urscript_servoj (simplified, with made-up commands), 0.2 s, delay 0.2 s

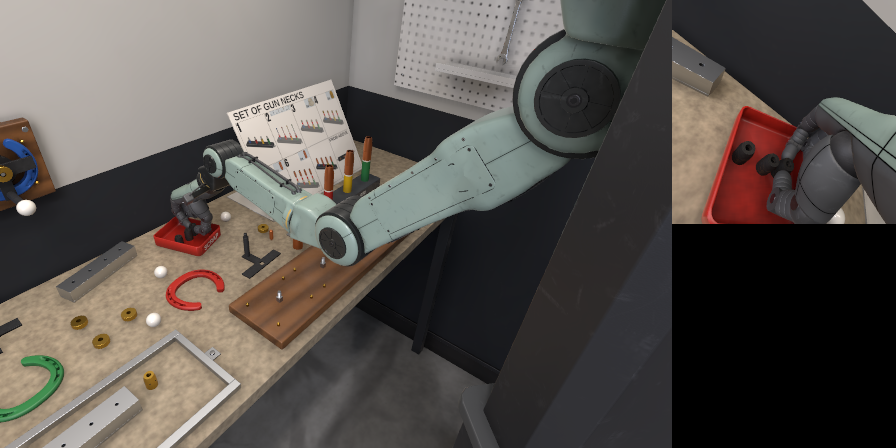R joints -43 36 63 3 -62 -6, 594 522 14, 0 0 -100, 67 74 0, 6, tips 22 38 128, 24 71 131, 8 54 76, -13 52 68. Torso joints 680. Base. Camera -289 299 644, 81 -13 -57, -12 -99 5
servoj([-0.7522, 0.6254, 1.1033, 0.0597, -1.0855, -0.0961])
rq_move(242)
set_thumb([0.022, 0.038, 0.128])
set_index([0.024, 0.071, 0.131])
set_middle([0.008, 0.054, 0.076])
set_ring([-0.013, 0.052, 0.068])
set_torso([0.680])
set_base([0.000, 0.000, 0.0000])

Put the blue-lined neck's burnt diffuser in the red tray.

servoj([-0.7521, 0.6239, 1.1068, 0.0595, -1.0866, -0.0959])
rq_move(239)
set_thumb([0.022, 0.037, 0.128])
set_index([0.024, 0.072, 0.131])
set_base([0.000, 0.000, -0.0005])
